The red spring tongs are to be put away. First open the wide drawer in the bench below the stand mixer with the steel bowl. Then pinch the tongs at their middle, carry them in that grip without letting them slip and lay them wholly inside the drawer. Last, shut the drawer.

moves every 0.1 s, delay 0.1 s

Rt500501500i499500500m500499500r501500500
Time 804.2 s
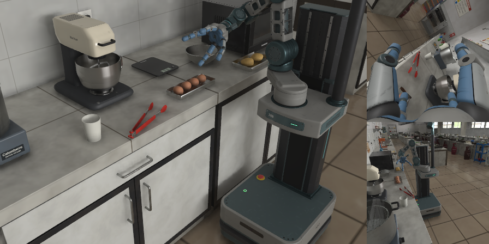C531 R520649654436529429423475559161t500407658i593500658m500593658r407500658e605594680

R496504496500501498500t500512500i488500500m500488500r512500500
R491511490501502495500e500499495
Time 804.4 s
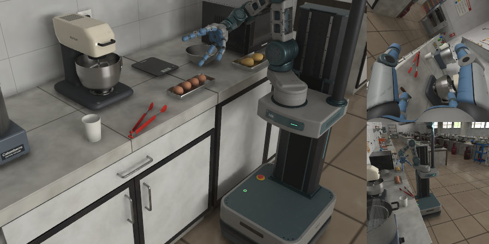C531 R520649654436529429423476559161t500408658i592500658m500592658r408500658e605594680

R484519481502504490500t500511499i489500499m500489499r511500499e500499493
R479526474502506487500t500511499i490500499m500490499r510500499e496499488
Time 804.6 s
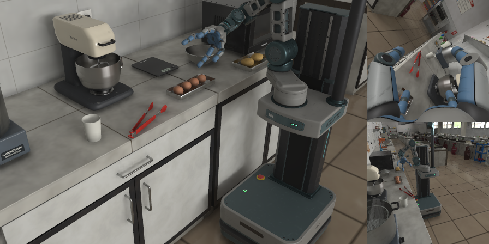C531 R517652651437533430423479560146t500418658i583500658m500583658r417500658e605594679

R475530468503507485500t500512500i489500500m500489500r511500500e491499485
R474532465503507483500t500512500i488500500m500488500r512500500e488499485
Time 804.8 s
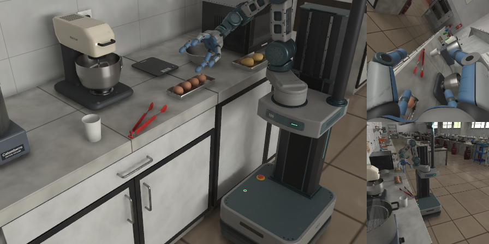C531 R513658645437540433424486563133t500425657i577500657m500577657r423500657e604594677

R477532463503507483500t500513500i488500500m500488500r512500500e484499485
R478531461503508483500t500512500i488500500m500488500r512500500e479499484
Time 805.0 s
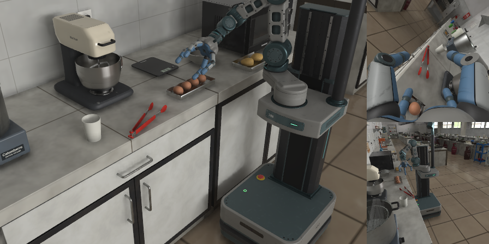C531 R507665637440549437426494567118t500433657i570500658m500570658r430500658e601594674

R479531459504509485500t500512500i488500500m500488500r512500500e479499484
R481530458506510490500t500512500i488500500m500488500r512500500e479500485
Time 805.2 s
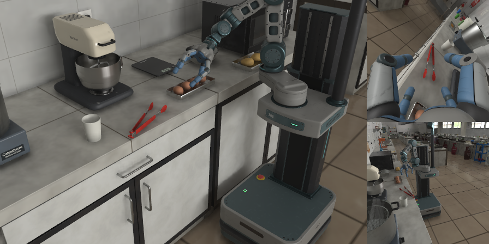C531 R503672629443558441429502571103t500441657i562500658m500562658r438500658e596594671

R484530456507511495500t500512500i488500500m500488500r512500500e479501483
R486529454508513499500t500512500i488500500m500488500r512500500e477502478
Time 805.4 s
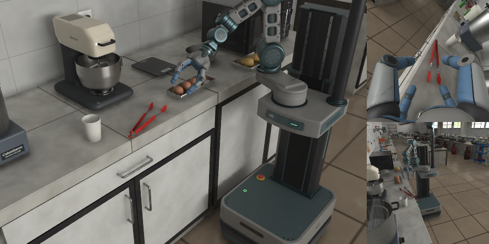C531 R499679620443564448434503575088t500449657i555500658m500555658r445500658e591594668

R488528453509513502500t500512500i488500500m500488500r512500500e472505469
R490526452509513503500t500512500i488500500m500488500r512500500e468505458
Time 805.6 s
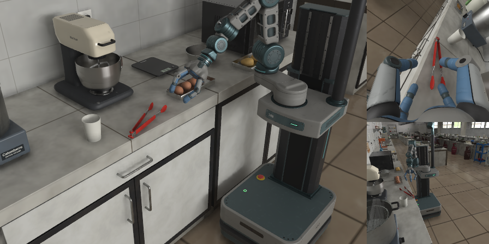C531 R496685611439567457442499581073t500456657i548500658m500548658r452500658e586594664

R491525450509513503500t500511500i487500500m500488500r513500500e467508445
R493524448509513503500t500505500i488500500m500488500r512500500e469513434
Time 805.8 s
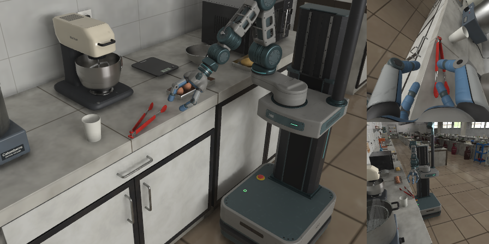C531 R494691601435568467449492586058t500464658i541500658m500541658r459500658e579595655

R496522448509513503500t500504500i494500500m500494500r506500500e474518427
R497522447509513503500t500501500e480524423
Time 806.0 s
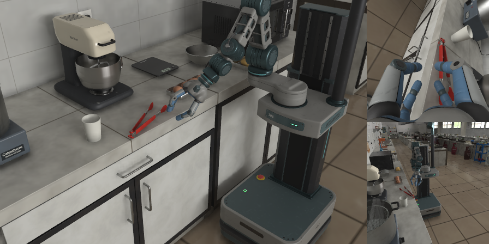C531 R493696591431569478457486589048t500468657i534500658m500534658r466500658e573598642

R495524447509513503500t500506498i492500497m500493497r508500497
R494526450509513503500t500501499i498500499m500498499r502500499
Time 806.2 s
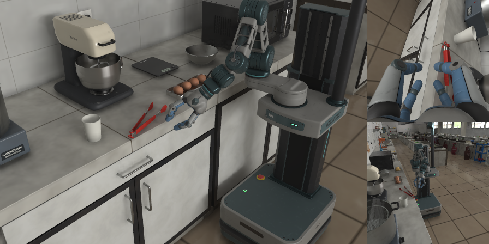C531 R492701580428569489466479592045t500469657i533500658m500533658r467500658e568602627

R490530453509513503500t500504499i492500498m500492498r508500498
R485533457509513503500t500498501i502500501m500501501r498500501
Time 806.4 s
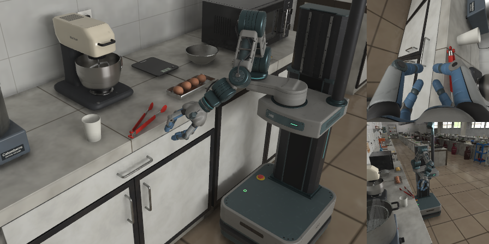C531 R490706570427568500475473593040t500471656i529500656m500530656r471500656e565609610

R478537465509513503500
R472540475508512503500
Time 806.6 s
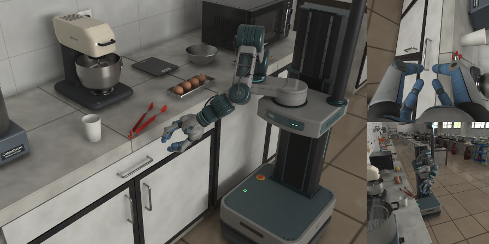C531 R486713561426566511484466593038t500471657i528500656m500528656r472500656e562618594

R468540488508512503500
R466538500508511502500
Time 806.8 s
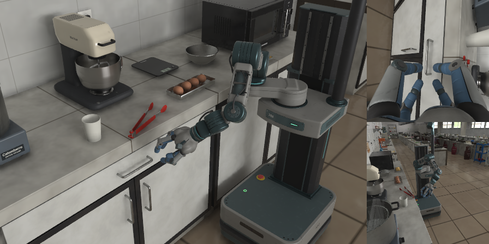C531 R480722557426564522493461592041t500470657i530500657m500530657r470500657e558629581

R470531506507509502500
R477521509504507502500
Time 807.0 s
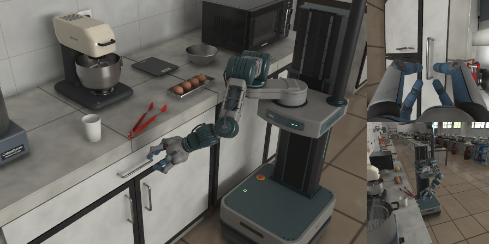C531 R473729558428561532501455589042t500470657i531500657m500530657r469500657e552640572

R487512507502504501500
hold
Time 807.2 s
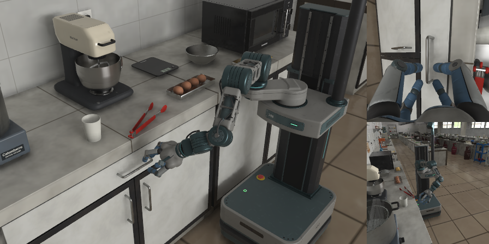C531 R469733560428559537506453588042t500470657i531500657m500530657r469500657e549647569

hold
hold
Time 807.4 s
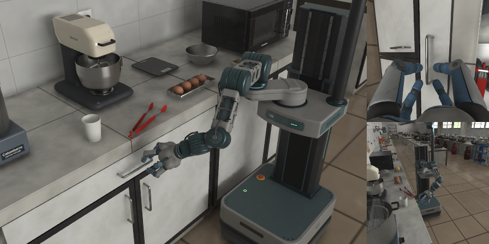C531 R468733560429559537506453588042t500470657i531500657m500530657r469500657e548649568

R493506504
R487512508t500506498i491500497m500491497r509500497
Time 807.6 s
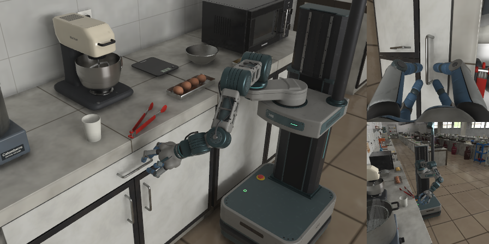C531 R468734560428559537506453588042t500470657i531500657m500530657r469500657e548649568

R482517511t500502500i497500500m500497500r503500500
R481518511t500506497i490500496m500490496r510500496
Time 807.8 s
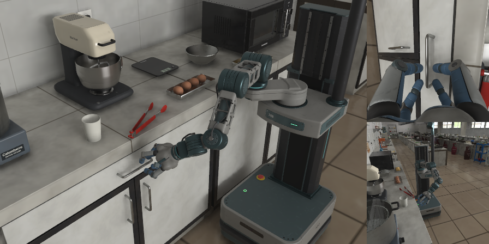C531 R465737562429559537506453588035t500473656i527500656m500527656r473500656e546651569

R482517509t500502501i499500501m500499501r501500501
R486513507t500509502i492500502m500492502r508500502
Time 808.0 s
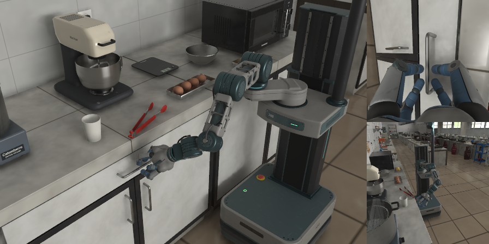C531 R460741565429559537506453588029t500475655i523500655m500523655r477500655e543654569

R492507505
Rt500509500i491500501m500491501r509500501
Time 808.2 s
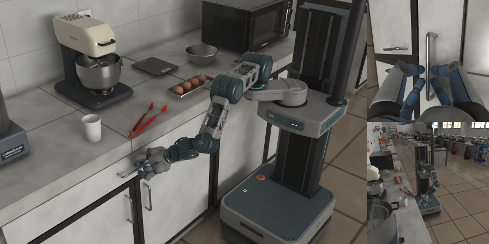C531 R458743566429559537506452588023t500479658i521500657m500521657r479500657e541657570

R499500501t500512494i484500492m500484492r516500492
Rt500504500i496500500m500496500r504500500
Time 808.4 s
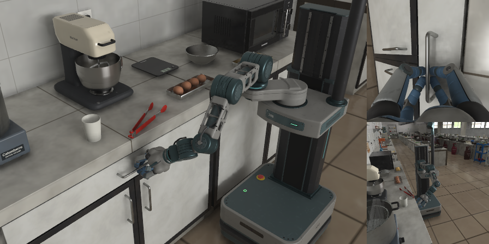C531 R457743566428559537506453588012t500484657i516500657m500516657r484500657e540658570

R500501500t500506498i491500496m500491496r509500496
Rt500512494i482500490m500483490r517500490
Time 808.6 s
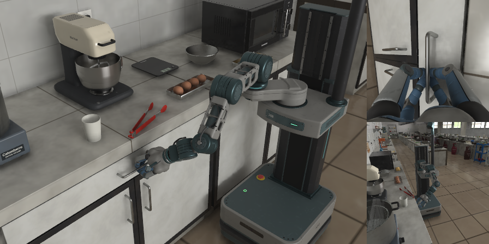C531 R457744566428559537506453588006t500487657i513500656m500512656r488500656e540658570

Rt500515490i476500484m500478485r522500485
R500500500t500511493i482500489m500484490r516500490
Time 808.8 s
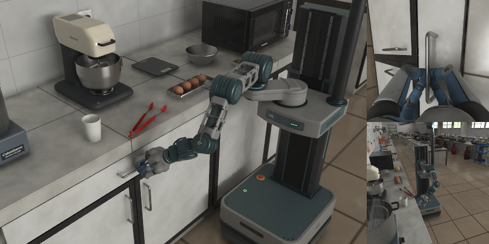C531 R457744566428559537506453588001t500489655i511500655m500509654r491500654e540658570

R501500500t500510495i485500491m500486492r514500492
R502500499i484500491
R507500494i483500490m500485491r515500491
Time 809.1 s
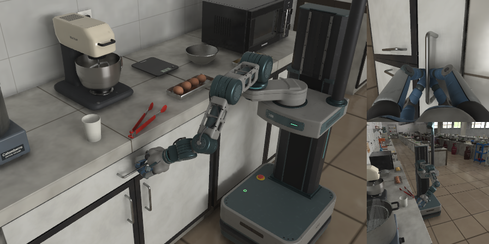C531 R457744566428559537506453588001t500489655i511500655m500509654r491500654e540658570

R514500488501500500500t500499500i498500499m500499500r501500500
R524500479t500504497i491500495m500493496r507500496
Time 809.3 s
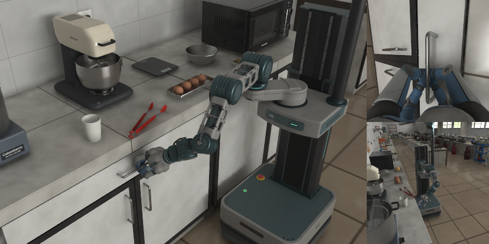C531 R457744566428559537507453588002t500489656i512500656m500509655r491500655e540658570

R533500470t500507496i486500492m500488493r511500494
R540500461i485500492m500487493r511500494
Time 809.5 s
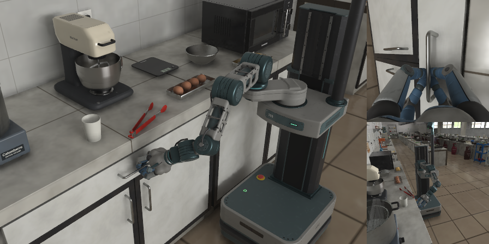C531 R460744564429559538507452588005t500488656i514500657m500512656r490500655e542658568

R544500457500499500500i485500491m500487492
R547500455r511500494
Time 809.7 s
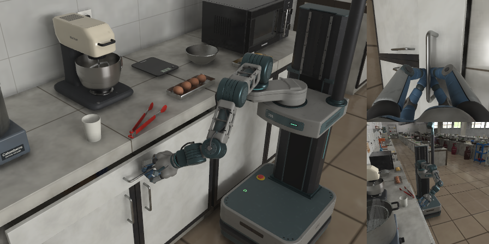C531 R467744558429559538507452588003t500489655i514500657m500511656r490500655e547658564

R547500455m500488493
R545500457i486500492
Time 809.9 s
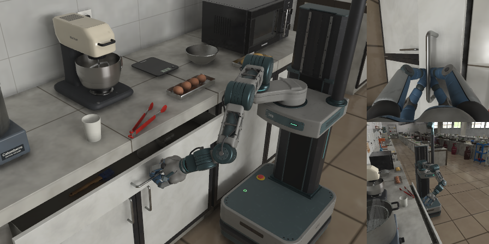C531 R475744550429559538507452588003t500489655i513500657m500511656r490500655e553659558

R543500459
R538500463
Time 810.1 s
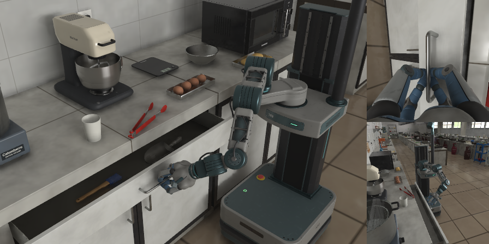C531 R486744541429559538507452588003t500489655i513500657m500511656r491500655e562661551

R533500469e525510484
R526500476e520508489
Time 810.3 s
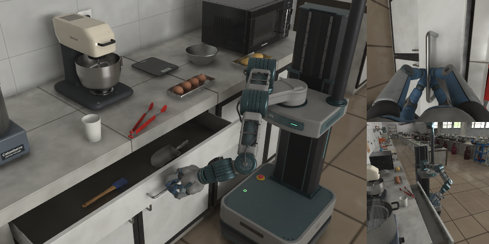C531 R491744536429559538507452588003t500489655i513500657m500511656r491500655e564661549

R519500481t500505497i489500494m500491495r508500495
R511500489t500502499i496500498m500497498r503500498
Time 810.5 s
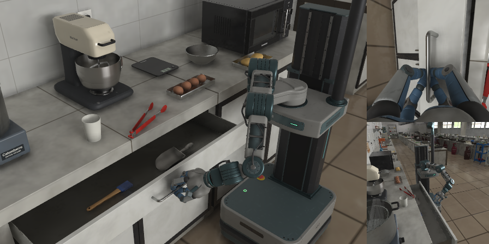C531 R495744532429559538507452588003t500489655i513500657m500511656r491500655e568663547

R505500495t500499500i501500500m500501500r499500500
R502500497t500497500i503500500m500503500r497500500
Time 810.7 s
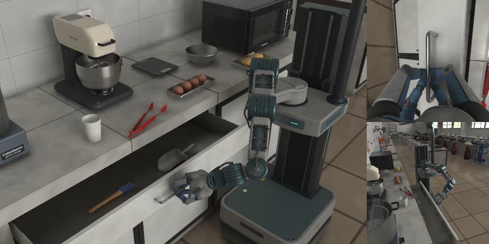C531 R497744530429559538507452587004t500489655i514500657m500511656r490500655e569664545

Rt500495500i505500500m500505500r495500500
Rt500485501i516500499m500517500r484500501
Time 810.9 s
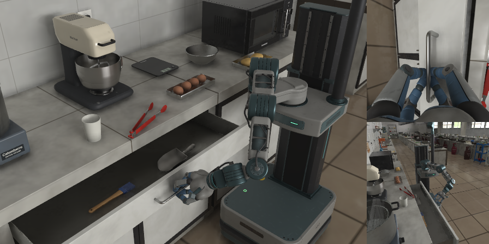C531 R497744530428559538507452588008t500487656i516500657m500513656r488500655e569664546

R502500498t500485502i517500499m500519500r484500502
R501500500i515500499r487500502
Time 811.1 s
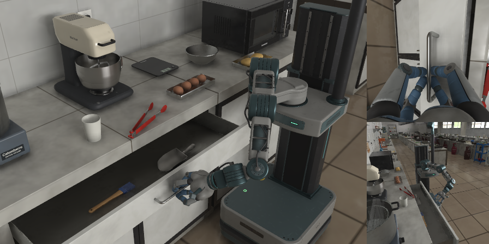C531 R498744530428559537506452588019t500481656i522500658m500519657r483500656e569664545

R499500501i505500500m500505501
R499499500t500498500i499500501m500500501
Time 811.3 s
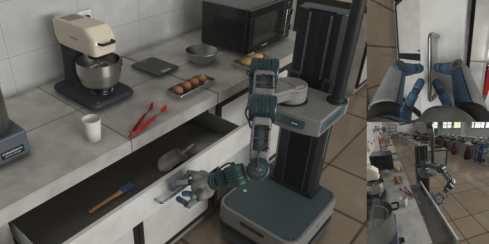C531 R498744529428559537506452588041t500472657i532500657m500531657r473500657e569664545

R506494496i496500501m500498501r498500500
R514487493
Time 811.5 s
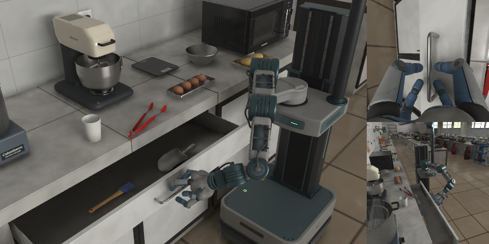C531 R498744529428559537506452588043t500470658i533500657m500532657r471500657e569664545

R518473491499499499500
R517461490498498498500
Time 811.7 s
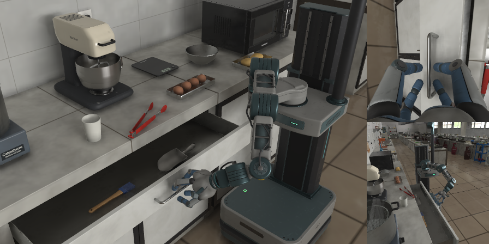C531 R500741528428559537506452588042t500470657i531500658m500531658r470500657e571662545

R508451494497498495500
R499447499496497494500t500495500i505500500m500505500r495500500e494456525
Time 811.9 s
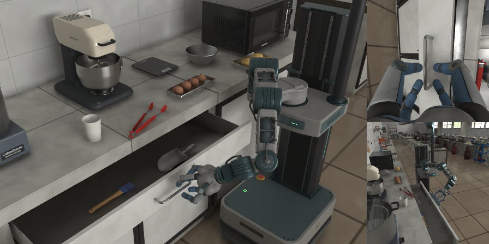C531 R504733526429560535504454588042t500470657i530500658m500531658r470500657e573654546

R492447507496496493500t500483500i517500500m500516500r484500500e489455533
R489449514496496493500t500473500i528500500m500527500r473500500
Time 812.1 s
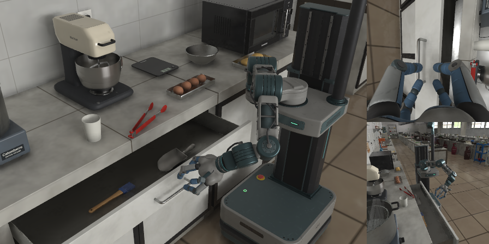C531 R504720525431566530499457590048t500466657i533500658m500533658r467500657e571640555

R485456524495496493500t500478500r477500500
R481466535495496493500
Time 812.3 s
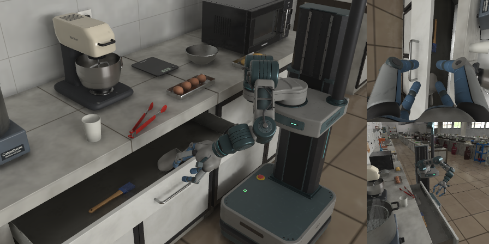C531 R502711528433569527495459591073t500453658i545500658m500545658r455500658e569634559

R478475544495496493500
R478482547496496493500
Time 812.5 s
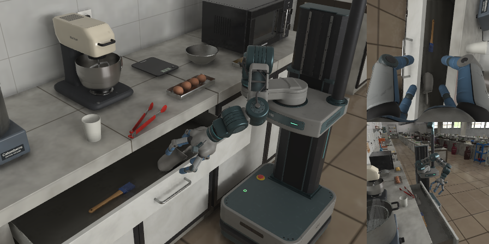C531 R498704535436573522490463592095t500442658i557500658m500556658r443500658e566626571

R479488549496496493500
R478490550495496492500m500501500
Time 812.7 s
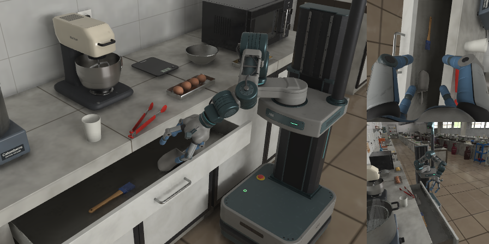C531 R494700544439577518485466593098t500441658i559500658m500558658r442500657e562619583

R478491550495496492500
R478491550495496493500
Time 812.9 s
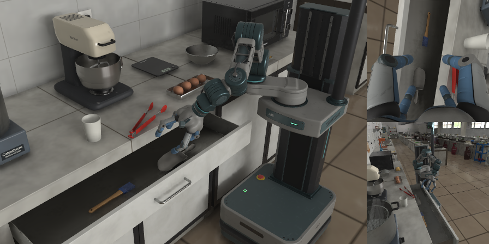C531 R489698555442581513480470593098t500441658i559500658m500558658r441500657e560614596

R478491549495496493500
R478491550495496493500e494489549
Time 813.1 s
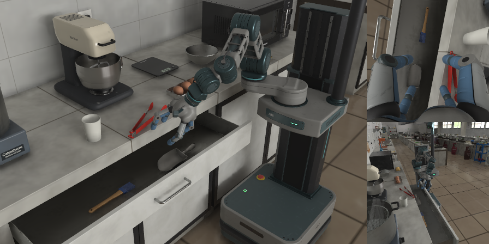C531 R485696565446584509476475594098t500441658i559500658m500558658r441500657e558610607

R477491550495496493500e495493547
R478491550495496493500
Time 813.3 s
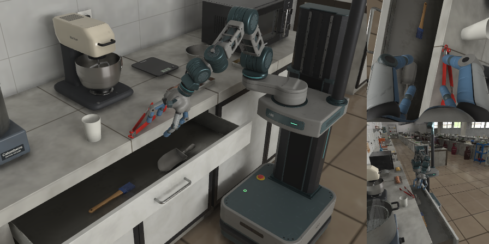C531 R480694576450587504472479594098t500441658i559500658m500558658r441500657e556607617

R479491548495496493500
R480492545496496493500
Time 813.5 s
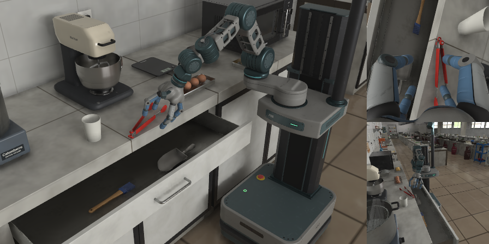C531 R475693586455589500468484593098t500441658i559500658m500558658r441500657e555606627

R484494535497497495500
R488496525497498497500
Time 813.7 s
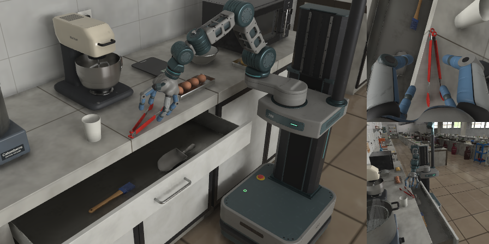C531 R471691596459591496465488593098t500441658i559500658m500559658r441500657e554605634

R494498512498499498500
R498499504
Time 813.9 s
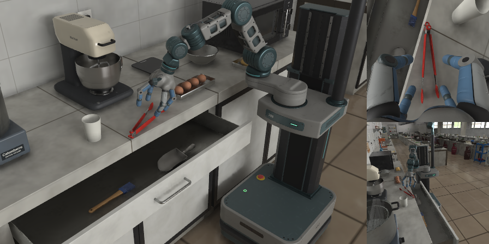C531 R469690601462592493463491592098t500441658i559500658m500559658r441500657e553605638

hold
hold
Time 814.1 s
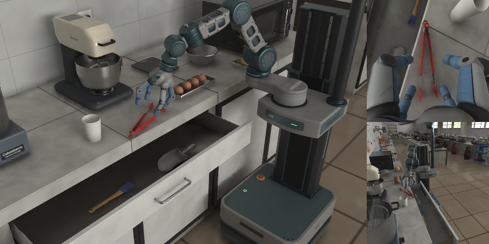C531 R468690602462592492462492592098t500441658i559500658m500559658r441500657e552605639

R497503500500500496500
R494506499500499492500
